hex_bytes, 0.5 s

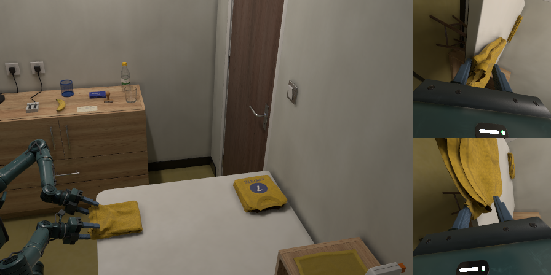R -433 1269 1321, 82 40 42, 40 -91 9, 49. L -469 1272 1468, 91 40 2, 40 -91 9, 46. Base. Camera 2077, 2 51 86, 100 -3 0

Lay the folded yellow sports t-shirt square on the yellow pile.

7FB78E7EA800800800CF37FB7927EF800800800D02800800800
